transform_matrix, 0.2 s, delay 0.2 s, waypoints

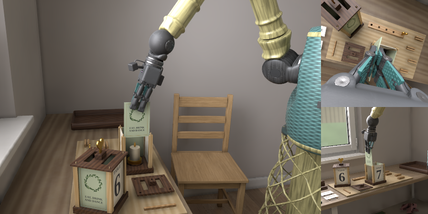R 683 -490 1025, 28 -20 -94, -57 -82 1, 1. Base. Camera 1324 176 1275, -73 -63 -26, -66 75 3
matrix: 0.775 -0.566 0.283 0.683 -0.529 -0.824 -0.201 -0.490 0.347 0.006 -0.938 1.025; gripper: 0.001
base: 0.000 0.000 0.000

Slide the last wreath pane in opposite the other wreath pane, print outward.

matrix: 0.775 -0.566 0.282 0.683 -0.529 -0.824 -0.201 -0.490 0.346 0.006 -0.938 1.017; gripper: 0.000
